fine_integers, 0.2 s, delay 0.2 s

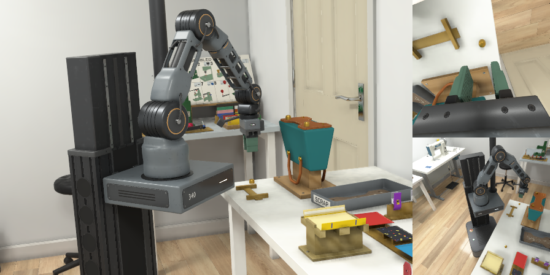R 132 396 130, 1 0 -100, -66 75 0, 34. Base. Camera 1114 -1377 543, -54 82 -18, 84 54 -6
13178,39624,13041,-11025,29336,7,3357,0,0,0

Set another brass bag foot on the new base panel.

12869,39504,5260,-19020,24933,-15,3357,10,-1,0
